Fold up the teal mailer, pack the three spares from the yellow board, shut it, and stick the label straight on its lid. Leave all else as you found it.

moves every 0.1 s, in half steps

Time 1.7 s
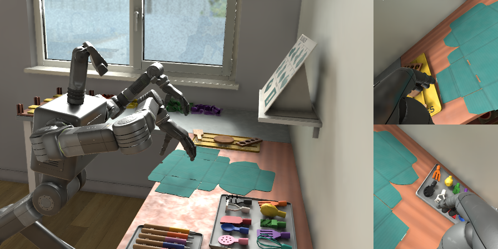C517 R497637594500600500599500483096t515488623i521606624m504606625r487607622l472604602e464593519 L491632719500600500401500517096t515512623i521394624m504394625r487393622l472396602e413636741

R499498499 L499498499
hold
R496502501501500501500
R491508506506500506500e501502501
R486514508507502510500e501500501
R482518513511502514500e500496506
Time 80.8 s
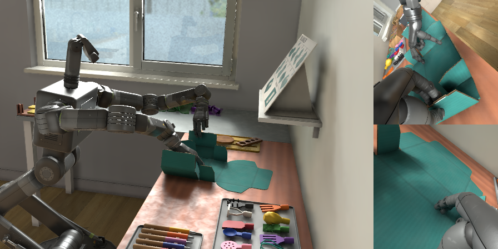C517 R510677646504599510599497488093t515493624i523601625m506601625r490540566l479539560e447601580 L522659714513599492522505597000t515460624i524448625m506447625r490458557l479460552e456636764

L492500472540504492500
L490500470541504490500
Rm500484501 L489500472541504490500e517474480
L490500470542504492500
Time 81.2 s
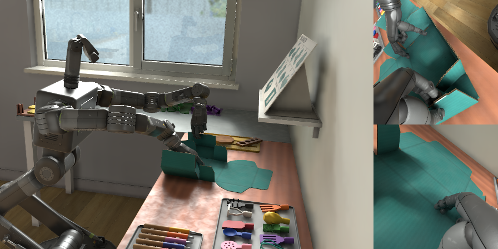C517 R510677646504599510599497487093t515493624i523601625m507601625r490540566l479539560e447601580 L521659710519596520524476594000t515460624i524448625m506447625r490458556l478459551e459632760

L489494469538502493500
Rt503505501 L487486462528502494500
L485480459516502496500
L486476457
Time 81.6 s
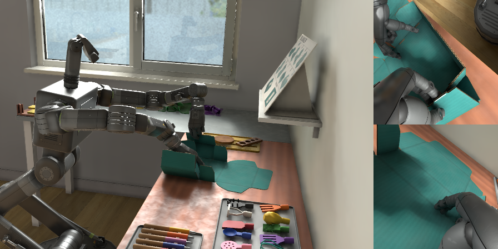C517 R510677646504599510599497487094t515492624i523601625m507601625r490540566l479539560e447601580 L519656703523591536525459588000t515460624i524448625m506447625r490458556l478459551e463628754

L485476459
L485478456
Rm500485501 L483482455
L485484453
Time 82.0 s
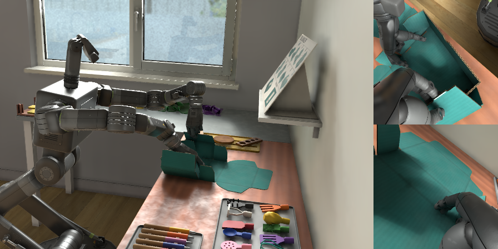C517 R510677646504599510599497487094t515492624i523601625m507601625r490540566l479539560e447601580 L516652696523591536525459588000t515460624i524448625m506446625r490458556l478459551e465626750

L483488452
Rt503506502 L483492452
Rt503507502m499485502 L486496460
L492498477
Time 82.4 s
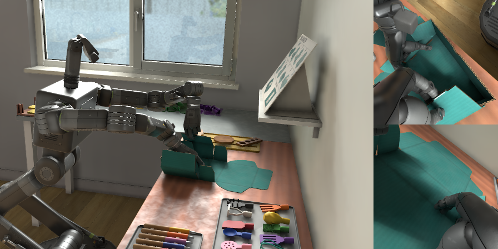C517 R510677646504599510599497488093t515493625i523601625m507601625r490540566l479539560e447601580 L513651687523591536525459588000t515460624i524447625m506446625r490458556l478459551e466626744

L497500491
L499500496
L501498507499500501500t502483494m499512494r500499500l500499500
L508494528496500501500
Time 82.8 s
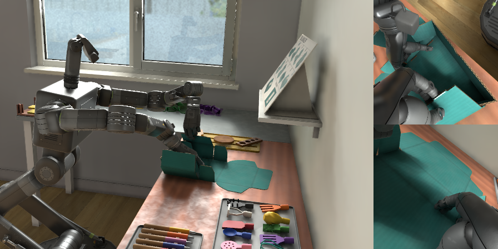C517 R510677646504599510599497488093t515493625i523601625m506601626r490540566l479539560e447601580 L513651687523591535525460588000t515460624i524447625m506446625r490457556l478458551e467626744

L515494547491498503500
Rm499485501 L518494558487498504500
Rt502505501 L518498558483498506500
L518500558477498506500
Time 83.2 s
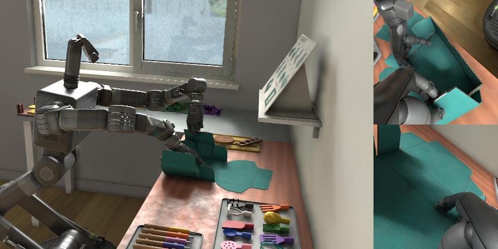C517 R510677646504599510599497488093t515493625i523601625m506601625r490540566l479539560e447601580 L517650698520594527525469592000t515460624i524447625m506447625r490457556l478458551e464627751

L518504555470498507500
L518506552466498508500
Rm500486501 L515508547463496508500
L515510544462496510500e480518534
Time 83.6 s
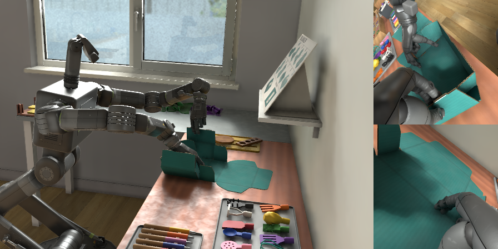C517 R510677646504599510599497488093t515493624i523601625m506601625r490540566l479539560e447601580 L519651706515599507525489596000t515460624i524448625m506447625r490457556l478458551e461631758

L511508534470496507500
Rt503506502 L506504520484498504500m499513493
hold
Rt503507502
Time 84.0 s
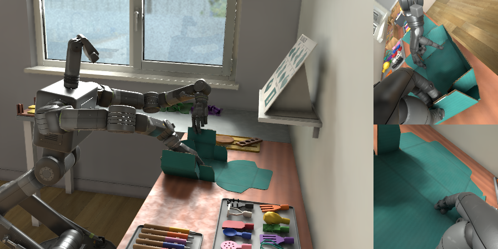C517 R510677646504599510599497487093t515493625i523601625m506601625r490540566l479539560e447601580 L521653710512599494524503597000t514461624i524448625m503447625r490457556l478458551e458633762

Rt503506501
R489522503
R489500506
R490476510t503505501e500480508 L499498496
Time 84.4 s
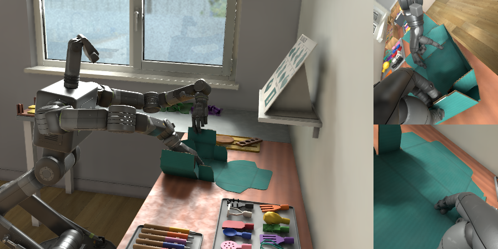C517 R509677647503599510599499488087t517497625i523601625m506597626r490540566l479539560e447601580 L521653710512599494524503597000t514461624i523449624m503447625r490457556l478458551e458633762

R494470514 L492498486500496500500
R498474516t498496499m500501500 L482498476500492500500
R498486516t497494499m500511499 L476498470500488500500
R500490517m500513499 L478498469500488500500
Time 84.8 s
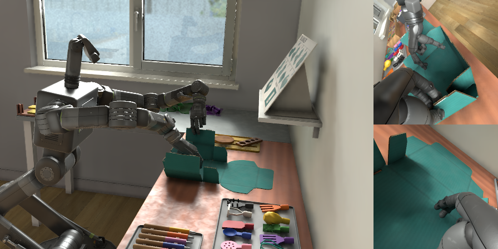C517 R509673650501599510599500488087t516495625i523601625m506592626r490540566l479539560e447598582 L518652706512599495520503598000t514461624i524449624m503448625r490457556l478458551e457634763

R501492516 L479498470500488500500
R501492516 L479500467499488501500
R500490514 L479500467499488501500i498506497m502512492
R500490514 L479500467500488500500
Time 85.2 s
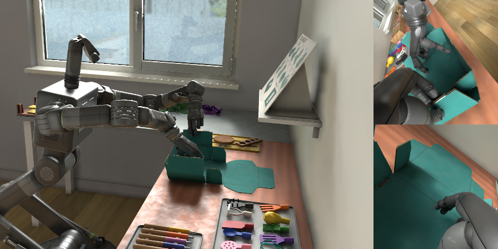C517 R509671653501599510599500488094t515492624i523601625m506601625r490540566l479539560e448597584 L515652701512599495512503599000t514461624i523449624m503448625r490457556l478458551e456636764

R500490514 L478500469500488500500
R500492514 L479500470500490500500
R499494510 L486500480
L493500490500496500500
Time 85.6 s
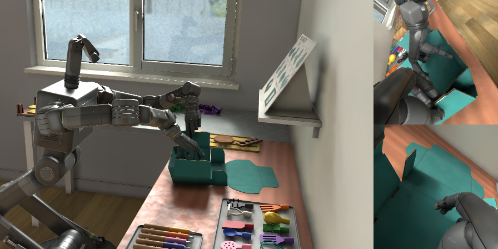C517 R509670656501599510599500488094t515492624i523601625m506601625r490540566l479539560e449597586 L511652696513599496505503600000t514461624i523448624m503448624r490457556l478458551e456638764

hold
hold
Lt502482492m502512493
hold
hold
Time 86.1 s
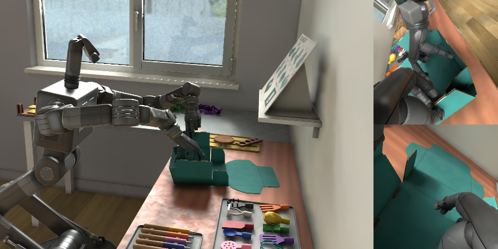C517 R510670656501599510599500488094t515492624i523601625m506601625r490540566l479539560e449597586 L511653695512599496504503600000t514461624i523448624m503449624r490457556l478458551e456638764

R499500496
hold
hold
hold
Lt501486495i499505498m502509495
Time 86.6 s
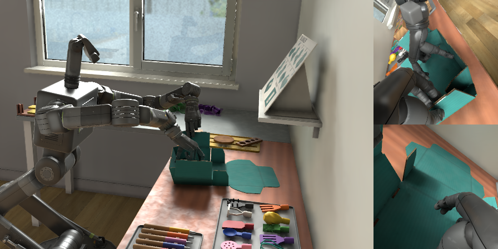C517 R510670656501599510599500488094t515492624i523601625m506601625r490540566l479539560e449597586 L511653695512599496504503600000t514461624i523448624m503449624r490457556l478458551e456638764

Lt500495499i500502500m501503499
L499496499t500501500i500499500m499500500
Lt500501500i500499500m498499500
Lt500501499i500498499m499498499
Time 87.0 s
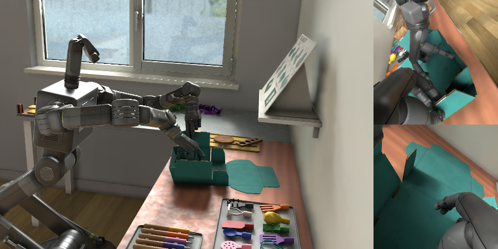C517 R510670656501599510599500488094t515492624i523601625m506601625r490540566l479539560e449597586 L512652696512599496504503600001t514463624i523447624m503447625r490457556l478458551e456638764

Lt500502500i500497500m500497500
Lt500505500i500494500m500493500r500501501l500501501
Lt500509500i500490501m501489501r500500503l500500503
Li500491501m502490501r500501504l500501504
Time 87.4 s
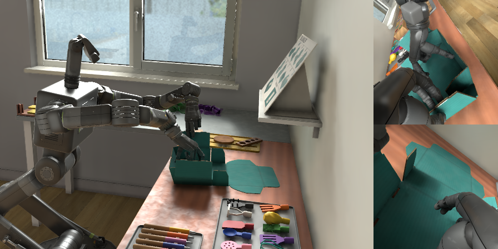C517 R510670656501599510599500488094t515492624i523601625m506601625r490540566l479539560e449597586 L512652695513599496504503600016t514469624i523439625m504438625r490458558l478459553e456638764

Lt501505500i501493501r500503505l501503504
Lm502497500r500503504l501502505
Lr500502504
Li500499500r500500502
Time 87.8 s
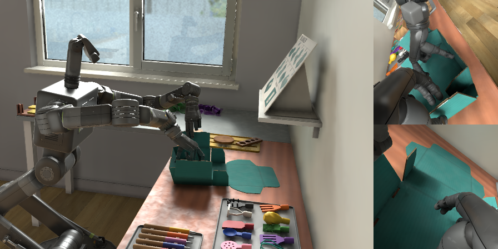C517 R510670656501599510599500488094t515492624i523601625m506601625r490540566l479539560e449597586 L512652695513599496504503600024t515473624i524434625m506434625r490461563l479461558e456638764

Lr500500502l500500502
L497496497r500500502
hold
L497490497r500499501
R500496497500498500500 L497470500
R503496497 L501448499
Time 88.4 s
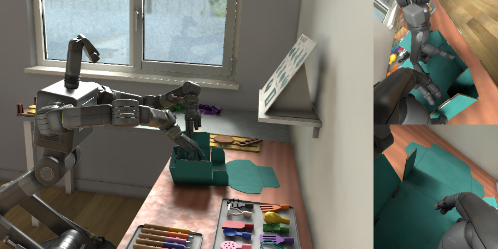C517 R510670656501599510599500488094t515492624i523601625m506601625r490540566l479539560e449597586 L511651695513599496504503600024t515473624i524434625m506434625r490460566l478461560e456637764

R506496497500496500500 L517440492
R506498497500496500500 L537448483499496499500
R506498497500494500500 L564468473499492499500
R504498496 L584488465499490499500
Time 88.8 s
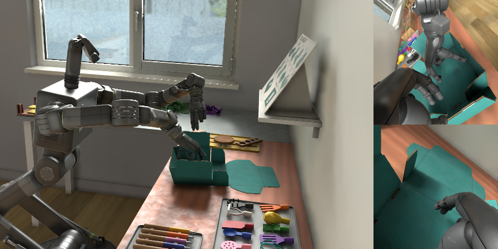C517 R511670655501599510600500491094t515492624i523601625m506601625r490540566l479539560e449598586 L518641693513599496502504600024t515473624i524434625m506434625r490460566l478461560e461631757

R504498499501496499500 L594498461499490499500
R504498499501496499500 L595502462497490497500
R504496499500494500500 L588520464497490497500
R504496496500494500500 L574542464497492497500
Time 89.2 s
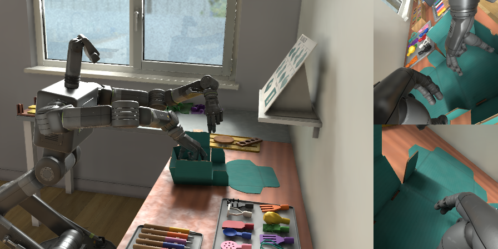C517 R513670655501599510600500494094t515492624i523601625m506601625r490540566l479539560e449598585 L537642686513599495495506600024t515473624i524434625m506434625r490460566l478461560e468624741

R504496499 L553570468
R504498499500496500500 L533582473
L514560486
L504526493
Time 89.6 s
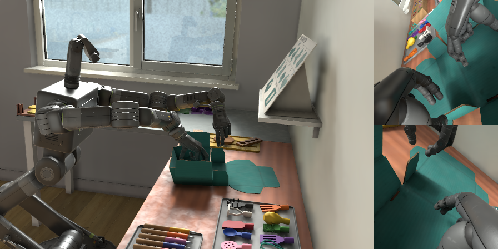C517 R514670655500599510600500497094t515492624i523601625m506601625r490540566l479539560e449598585 L545656681513599494494507600024t515473624i524434625m506434625r490460566l478461560e469625731

L499500499
hold
hold
R499498499 L497498500500498500500
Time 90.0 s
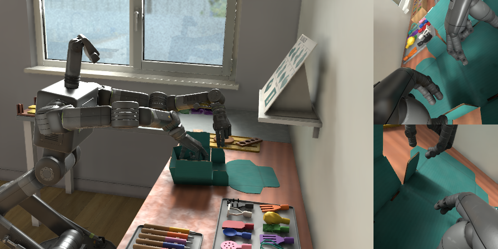C517 R514670655500599510600500497094t515492624i523601625m506601625r490540566l479539560e449598585 L545656680514599494494507600024t515473624i524434625m506434625r490460566l478461560e469625731

R499502499 L497502500
R499520499e504508507 L496516501
R500542500501500499500 L496534501
R499558501 L497546503
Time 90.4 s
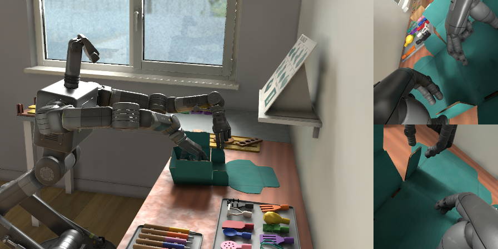C517 R514674655500599511600500497094t515492624i523601625m506601625r490540566l479539560e449600586 L545660681514599494493507600024t515473624i524434625m506434625r490460566l478461560e468627732

R499558501 L497546503
R497538500 L499528501
Rm501503502 L499512501
hold
